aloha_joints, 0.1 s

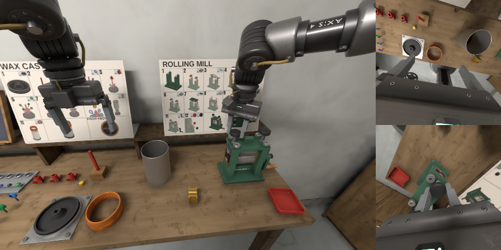R joints 139 19 -130 95 -66 44 17, 534 -218 217, 0 0 -100, 63 78 0, 36. L joints 149 21 -127 97 -75 51 154, 486 227 293, 0 0 -100, 0 -100 0, 110. Torso joints 598. Base. Camera 139 -9 497, 85 -8 -52, -10 -100 0
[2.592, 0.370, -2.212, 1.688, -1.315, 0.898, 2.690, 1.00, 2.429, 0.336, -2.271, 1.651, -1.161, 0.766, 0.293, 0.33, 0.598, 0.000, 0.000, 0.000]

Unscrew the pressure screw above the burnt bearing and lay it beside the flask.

[2.590, 0.372, -2.211, 1.691, -1.313, 0.895, 2.694, 1.00, 2.432, 0.333, -2.283, 1.655, -1.144, 0.768, -0.285, 0.24, 0.599, 0.000, 0.000, 0.000]
